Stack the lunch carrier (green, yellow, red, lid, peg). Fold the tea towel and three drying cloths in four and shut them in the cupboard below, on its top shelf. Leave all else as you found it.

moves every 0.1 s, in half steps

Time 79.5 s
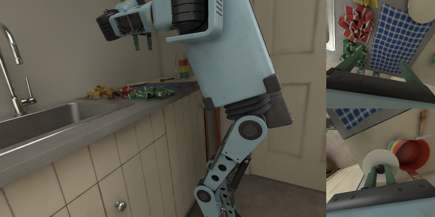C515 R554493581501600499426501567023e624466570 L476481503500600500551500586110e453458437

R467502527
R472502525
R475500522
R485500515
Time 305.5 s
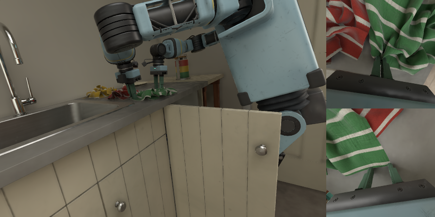C515 R489536499490599493441500581042e558478546 L462538444508599511581500442005e475477363

hold
hold
hold
R499506502498498499492
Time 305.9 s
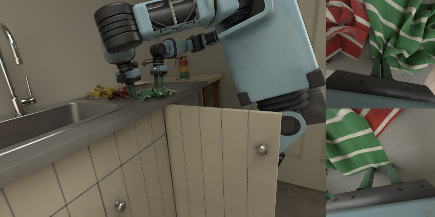C515 R489536499490599493441500581038e558478546 L462538444508599511581500442005e475477363

hold
R500506500500500500500
R500508500500500500503
R500508500500500500496
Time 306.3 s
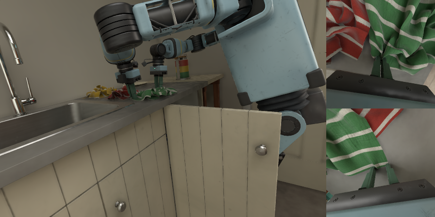C515 R488536500489599493441500581032e558478546 L462538444508599511581500442005e475477363

R501506498
hold
hold
R499508502498500499493
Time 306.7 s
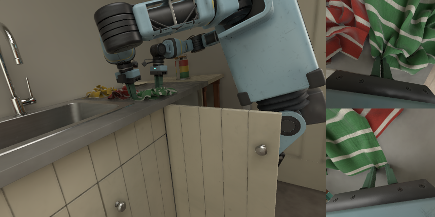C515 R489536499489599493441500581027e558478546 L462538444508599511581500442005e475477363

hold
R500506500
hold
R500506500500500500495
